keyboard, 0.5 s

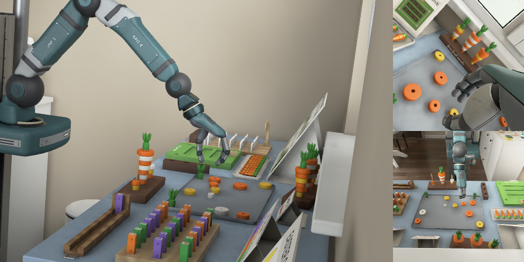R 83 425 1878, 0 100 0, 98 0 -20, 34, tips 15 22 124, 24 72 125, 7 71 125. Base. Camera 515, 2 18 98, 100 -10 0

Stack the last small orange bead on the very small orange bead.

> d12 f15 w6 q1 x1
